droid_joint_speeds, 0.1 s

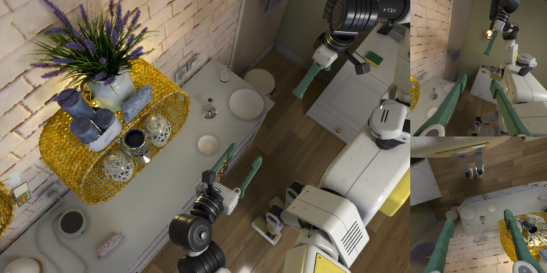R joints 170 -3 -117 66 74 115 -48, 353 30 1560, 0 0 -100, 0 100 0, 124. L joints 60 118 -29 115 27 70 -40, 335 353 1548, 16 -96 -23, -96 -20 18, 60. Torso joints 536. Camera 253 629 2285, 25 -30 -92, -71 -70 4

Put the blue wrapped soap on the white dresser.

[0.00, 0.00, 0.01, -0.01, -0.02, 0.01, -0.01, 0.00, 0.39, -0.14, -0.70, 0.37, -0.31, -0.96, 0.34, 0.51, -0.002]
